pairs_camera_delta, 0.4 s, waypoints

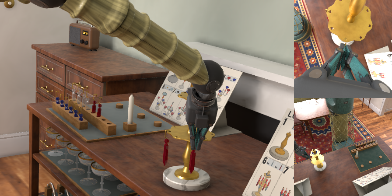R 140 121 1407, -6 76 65, 100 7 1, 2. Base. Camera 657, 7 -96 -26

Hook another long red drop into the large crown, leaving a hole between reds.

position x=-1 y=-1 z=+0 rotation rx=+0.0 ry=+0.0 rz=+0.1 grip=-2 | base forward=+0 left=+0 turn_left=+0.0
